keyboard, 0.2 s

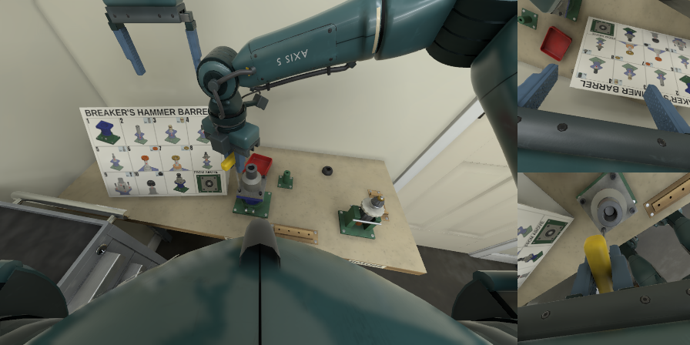R -56 319 293, 0 100 1, 84 0 -54, 17. L -182 137 393, 0 100 0, -100 0 0, 110. Base. Head 0 50. Camera 544, 0 77 64, 100 0 0

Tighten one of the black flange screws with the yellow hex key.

R> e23 x17
